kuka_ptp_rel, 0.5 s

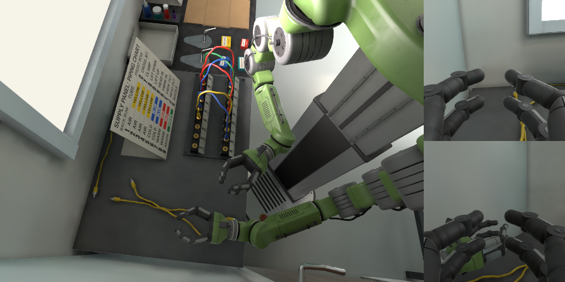R joints -72 -50 25 112 58 74 -11, 367 -27 1010, 97 17 14, 18 -98 -3, 23, tips 19 -19 147, 18 20 147, -18 20 147, -18 -19 147. L joints -11 -17 12 89 127 -33 -25, 548 -5 937, 80 -59 14, -58 -81 -8, 22, tips 19 19 147, 18 -19 147, -18 -19 147, -18 19 147. Torso joints 714. Base. Camera 521 94 1776, -22 -32 -92, -86 50 3

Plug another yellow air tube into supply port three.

R: PTP_REL {A1 0.76, A2 -0.02, A3 0.05, A4 0.09, A5 0.29, A6 -0.94, A7 0.35}
R: GRIP(22.7)
L: PTP_REL {A1 -0.03, A2 0.10, A3 -0.06, A4 -0.10, A5 0.08, A6 0.00, A7 -0.11}
L: GRIP(21.9)
SET_base({forward 2.7, left -3.3, turn_left 1.84})
